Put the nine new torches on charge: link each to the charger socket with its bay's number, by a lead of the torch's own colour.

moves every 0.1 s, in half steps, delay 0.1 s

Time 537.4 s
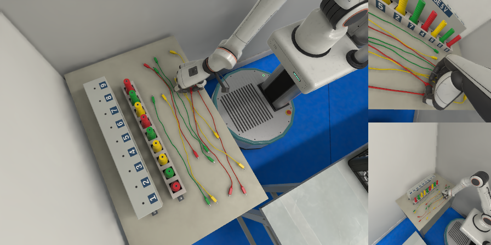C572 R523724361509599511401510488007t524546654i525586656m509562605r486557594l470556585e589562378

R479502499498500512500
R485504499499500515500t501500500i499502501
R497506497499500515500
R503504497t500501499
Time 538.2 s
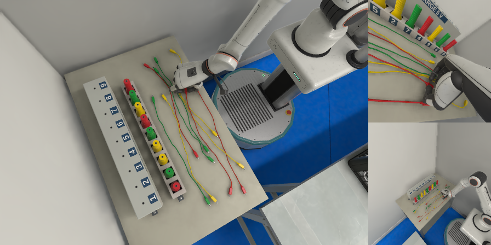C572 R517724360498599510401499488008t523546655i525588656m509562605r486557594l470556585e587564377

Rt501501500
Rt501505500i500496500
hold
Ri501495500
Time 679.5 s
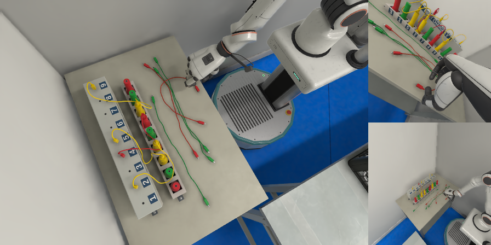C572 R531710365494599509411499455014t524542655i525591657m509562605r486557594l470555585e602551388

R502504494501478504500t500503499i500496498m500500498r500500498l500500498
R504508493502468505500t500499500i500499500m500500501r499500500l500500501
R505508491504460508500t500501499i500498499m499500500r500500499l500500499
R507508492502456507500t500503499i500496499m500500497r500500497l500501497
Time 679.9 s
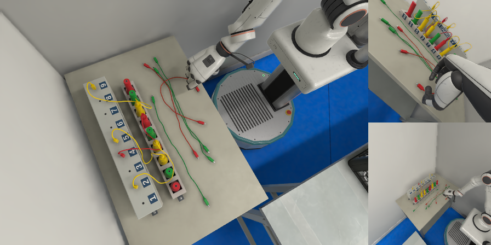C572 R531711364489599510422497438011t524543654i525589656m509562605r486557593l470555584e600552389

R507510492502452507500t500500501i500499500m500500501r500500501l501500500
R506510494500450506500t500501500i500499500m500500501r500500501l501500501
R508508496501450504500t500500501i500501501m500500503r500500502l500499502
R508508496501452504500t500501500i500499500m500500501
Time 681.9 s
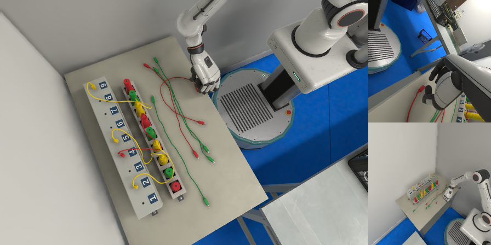C572 R535715361483596479583502444008t525545654i525588657m509561605r486557594l470555585e579569394

R497494501508452501500
R497494501509452499500
R496492501509452499500
R496492501509452499500
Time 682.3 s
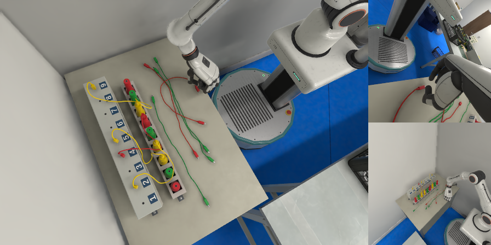C572 R534714362491598480597504477008t525545654i525588657m509561605r486557594l470555585e576573388

R496492501509452499500
R494490500509452499500
R494490500510452497500
R492490497510454497500
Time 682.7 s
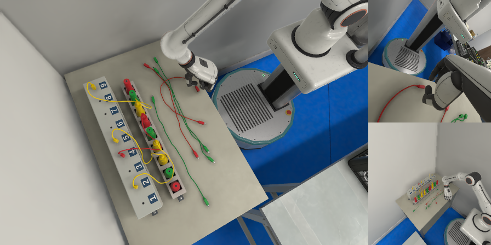C572 R533713362499599484599503514008t525545654i525588657m509561605r486557594l470555585e575576382

R492492497509458499500
R494492498507464498500
R496494499505474498500
R496496499504484499500
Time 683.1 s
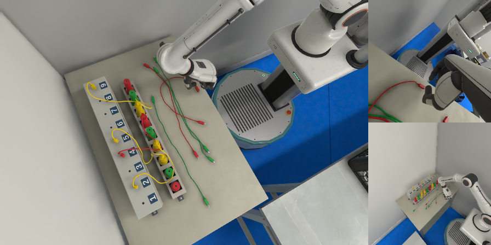C572 R532711362506599490590499544008t525545654i525588657m509561605r486557594l470555585e575579375

R499498502502492501500
R502498501
hold
hold
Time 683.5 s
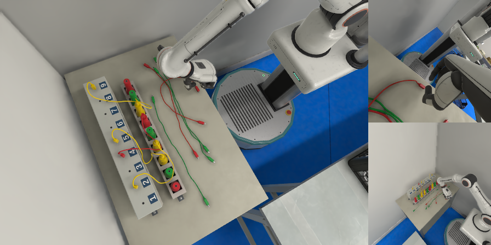C572 R531711362506599491587499548008t525545654i525588657m509561605r486557594l470555585e575579373

hold
R504530506
R508560509503502499500
R508560509
R503540503
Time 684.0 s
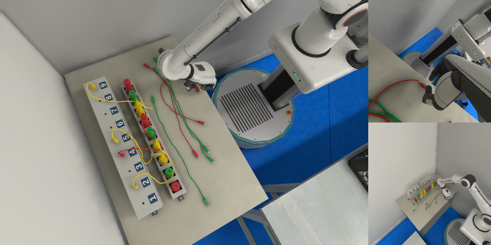C572 R532717363507599492588498548008t525545654i525588657m509561605r486557594l470555585e573583373

R501526503
R502518501
R502510501
hold
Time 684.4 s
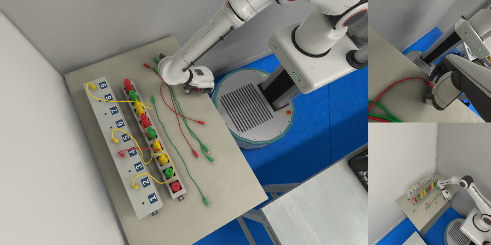C572 R532724364507599492588497548008t525545654i525587657m509561605r486557594l470555585e570588372

hold
Rt500505500i500495500
hold
hold
Rt500503500i501496501
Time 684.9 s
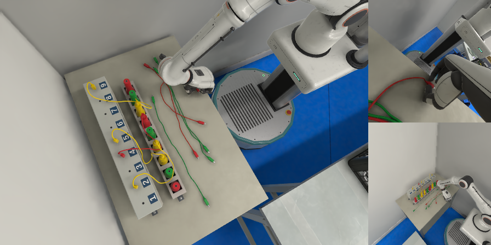C572 R532725364507599493588497548002t525549654i525584656m509561605r486557594l470555585e570588372

Ri500496501
Rt500503500i500496501
Rt501506497i501494497m500500498r500500498l500500498
Rt502514492i503487492m500500496r500500496l501500496
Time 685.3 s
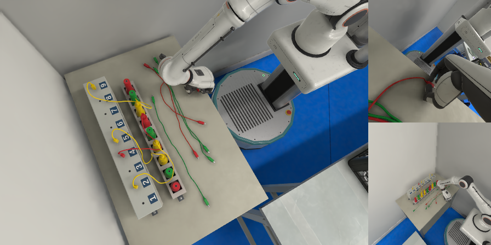C572 R532725364507599493588497548000t524551655i526581656m509561605r486557594l470555585e570588372

Rt503521488i504481488m500500495r500500496l501501496
Rm500500495r500500496l501501496
Rt503522489i504480489m500500495r500500496l501501496
R502502501m500500496r500500496
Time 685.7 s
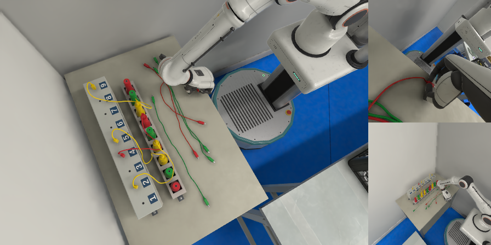C572 R532725364507599492588497548000t525552654i527580655m509561600r486557589l470556580e570588372

R502502501m500500496r500501496l500501497
Rm500500496r499501496l500501497
R502504501m500500496r499501496l500501497
Rm500501496r499501497l500501497
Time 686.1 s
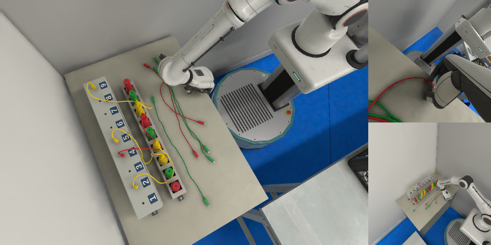C572 R532725364507599493588497548000t525552654i526580656m509562595r486557585l470557576e570588372

R503496499499504502500
R505486498499510504500m500502498r500502498l500501498
R504466499500518506500
R503442503504528508500
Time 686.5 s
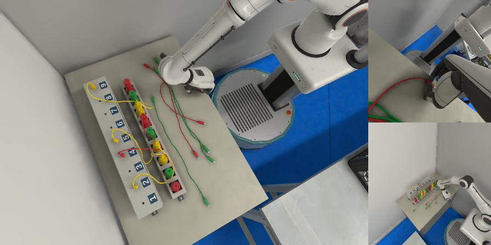C572 R532724363506600492589498546000t525552654i526580656m509563590r486558581l469559573e571586373

R496424518505538510500t503522488i505480488r499502499
R486416535504544512500
R477412554504546514500
R473410567506546515500
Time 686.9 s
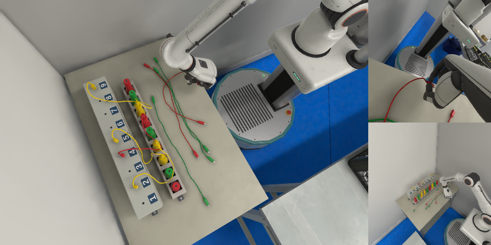C572 R531709367495600496598506520000t525552654i526580656m509564590r485561579l469559572e577574379

R470414574506544515500
R469420578504542514500
R468424580504542512500
R465426583504544514500
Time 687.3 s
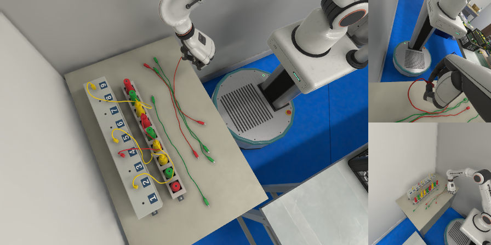C572 R523691382483599502598517487000t525552654i526580656m509564590r485561579l469559572e585562391

R466428581502544513500
R468428580502544513500
R468430574501546515500
R472434564499546515500
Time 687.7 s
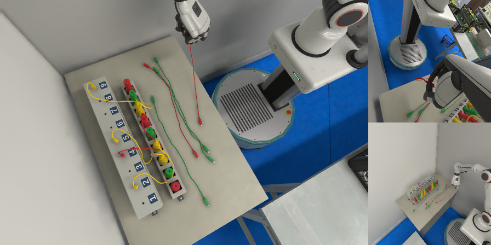C572 R515675401476596511585527455000t525552654i526580656m509564590r485561579l469559572e592557400

R476442547494546513500
R480450527490546509500
R485460499487546506500
R490472469482546504500
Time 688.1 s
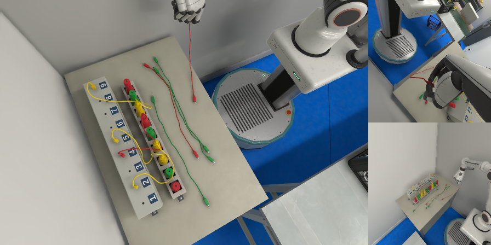C572 R509662411473595516561530427000t525552654i526580656m509564590r485561579l469559572e597553406

R495484447476542502500
R496490439473540499500
R497496434470538496500
R498500427468536495500
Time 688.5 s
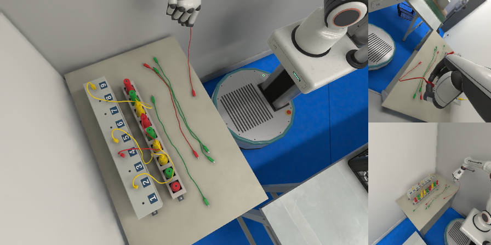C572 R507658403476596511536519409000t525552654i526580656m509564590r485561579l469559572e601551407

R499506422464534494500
R500508420462532493500
R501506437470526496500
R502502469
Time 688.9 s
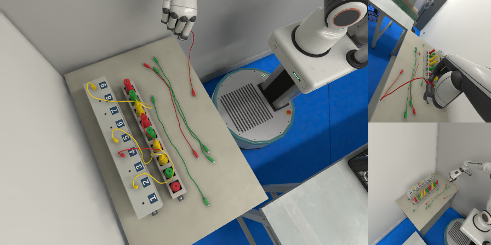C572 R506659384482598490506491401000t525553654i526580656m509564590r485561579l469559572e601551406

hold
hold
hold
hold
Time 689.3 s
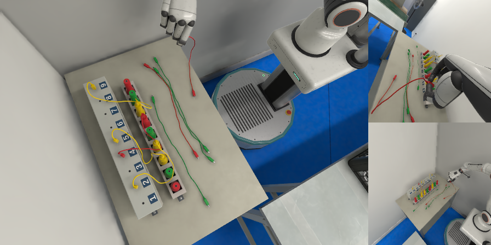C572 R506659380482597486501486401000t525553654i526580656m509564590r485561579l469559572e602550406

hold
R504500499
hold
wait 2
R500502462482514496500
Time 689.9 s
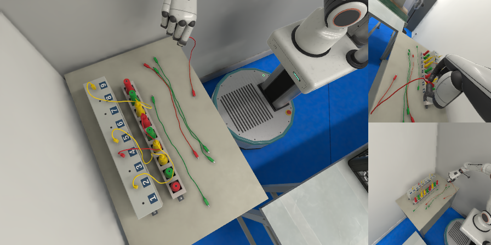C572 R506659379482597485501485401000t525553654i526580656m509564590r485561579l469559572e602550406

R498506425467528491500
R497510410463534490500
R499508411463534490500
R501510405462534489500
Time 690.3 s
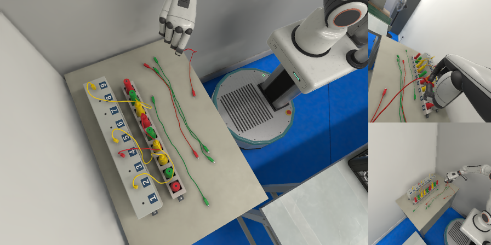C572 R506660366484594471484469406000t525553654i526580656m509564590r485561579l469559572e601551405

R501510405461532491500
R501510405462532489500
R501510405462532489500
R502510408463532490500
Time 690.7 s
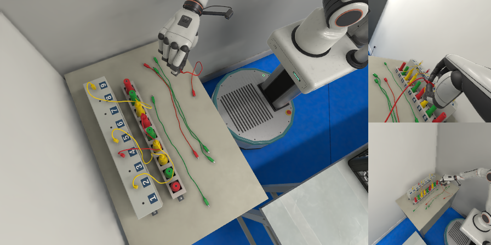C572 R505662344483585450458448425000t525553654i526580656m509564590r485561579l469559572e599552400

R503510410466532488500
R504508415468530489500
R504508415470528490500
R505508419472528490500
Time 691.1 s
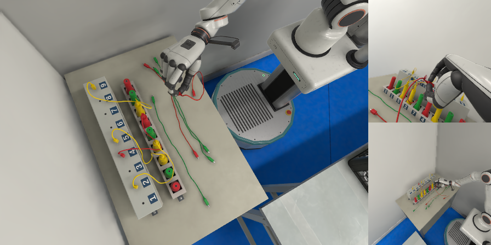C572 R505664324477573435438438452000t525553654i526580656m509564590r485561579l469559572e595554392

R506508420472528490500
R508508420474528489500
R507508424476528490500
R510508423474528491500
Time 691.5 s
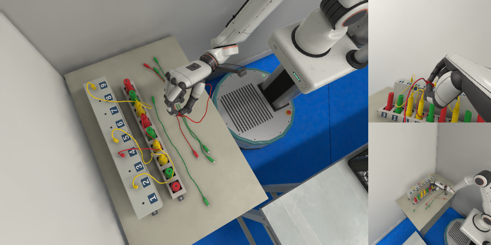C572 R505665306469562428426437478000t524553654i526580656m509564590r485561579l469559572e593558380

R511510425474528491500
R511510425474528489500t503521488i504479487m500500499
R511510425474528489500
R511512424474530491500
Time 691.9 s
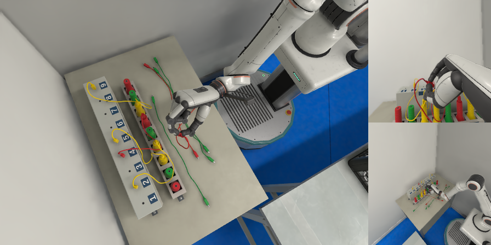C572 R506667289458551425419442506000t524552654i526580656m509564589r485561579l469559572e594563364

R511514424474530491500
R512518422470532488500
R513522420468532489500
R510526423466532488500
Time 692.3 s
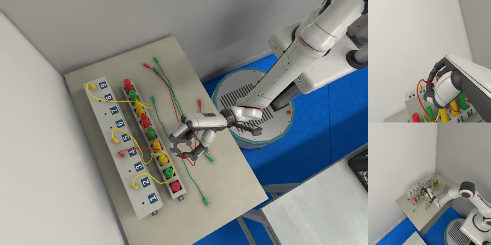C572 R508670273445539426419453535000t524553654i528579656m509564589r485561579l469559572e599572346

R506530428464532488500
R501536435462530487500t503523488i502478487
R495542446461528484500
R491546463462524487500
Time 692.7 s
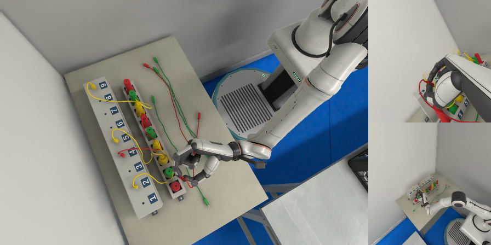C572 R508676257431526432427474564000t524553654i528579656m509564589r485561579l469559572e605586330

R492544480468518489500
R493538496477512492500
R496524501485506495500
R499512504492502497500
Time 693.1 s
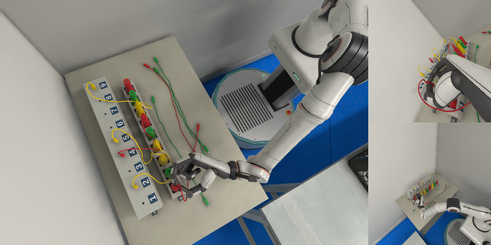C572 R506685251424516438436496577000t524553654i527579657m509564589r485561579l469559572e606600323

R501500503
hold
hold
hold
hold
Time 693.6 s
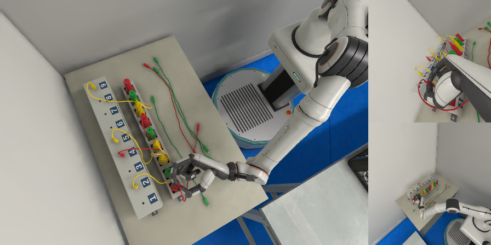C572 R505687251423514438438501578000t524553654i527579657m509564589r485561579l469559572e606602322

hold
R499496504
R498494506
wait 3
R501502503494500498500
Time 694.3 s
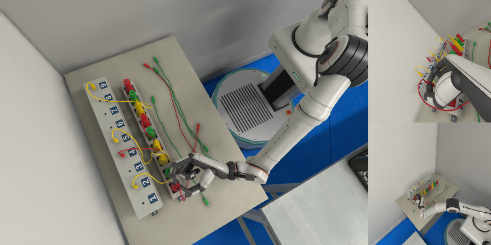C572 R505687252423514438438500578000t524553654i527579657m509564589r485561579l469559572e606601323

R503506503489500496500
R505508504485500495500
R505508504487500495500
R503508503492500497500
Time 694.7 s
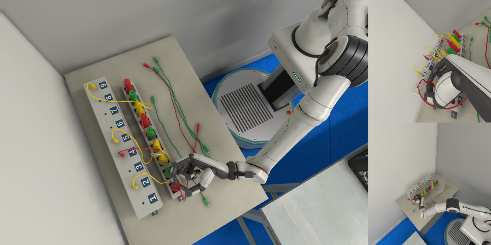C572 R505689252423511437438509578000t524553654i527579657m509564589r485561579l469559572e606601323

R501508503
R501508503
R501506503
R501504503
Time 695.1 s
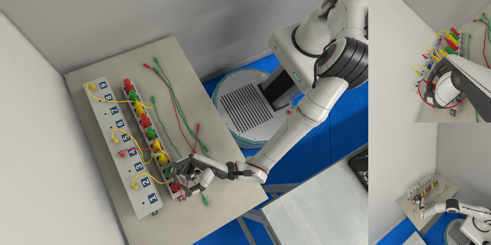C572 R506691252423511437438511578000t524553654i527579657m509564589r485561579l469559572e606603322

R503502503
R503506503502500501500
R501508503504500501500
R501510503504500501500
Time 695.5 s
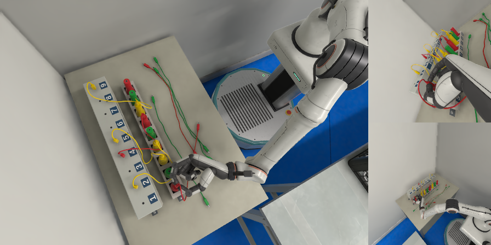C572 R506691252423511437438510578000t524553654i527579657m509564589r485561579l469559572e606604322

R502510505503500503500
R502510505503500503500
R503512503504500501500
R501512503504500501500
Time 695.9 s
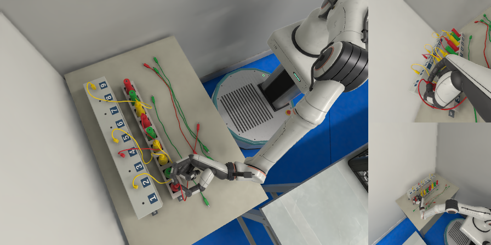C572 R506692252423511437438507578000t524553654i527579657m509564589r485561579l469559572e605606321

R501514503504500501500
hold
hold
R502508505
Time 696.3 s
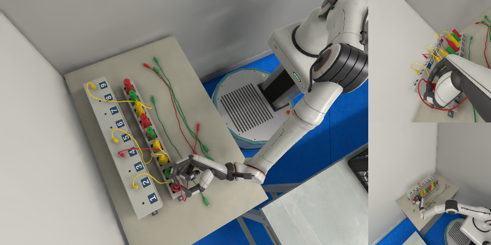C572 R506693251423511437438505578000t524553654i527579657m509564589r485561579l469559572e605607321

hold
Rt503520489i503480488
R501502503t501510496i501490495
R501496503t501500500i501500500
R502492501t500499500i501501500
